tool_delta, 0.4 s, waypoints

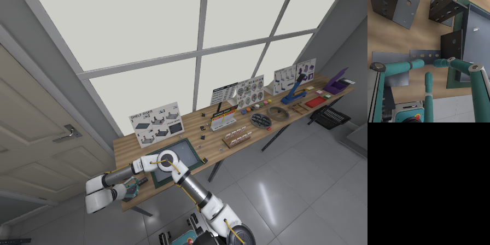R -320 892 231, 22 86 46, 96 -27 6, 21, tips 0 -17 199, 14 9 199, -15 8 200. Base. Camera 956, 0 75 66, 100 0 0

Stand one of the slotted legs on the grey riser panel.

R483489532501500501499t500500501i500500500m500500500 B500500500
